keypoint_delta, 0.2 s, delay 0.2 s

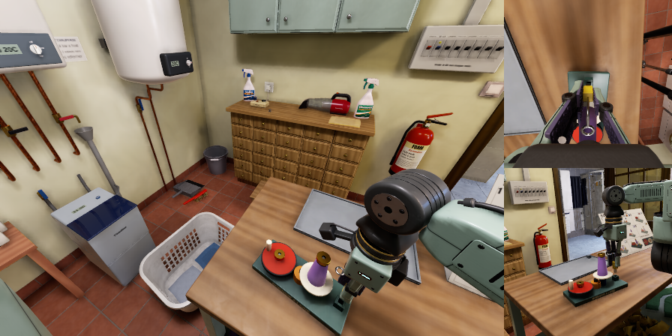R 196 417 179, 0 100 0, -61 0 -79, 16. Base. Camera 1354, 0 57 82, 100 0 0

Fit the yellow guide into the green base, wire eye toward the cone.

R500505500495500494502500503
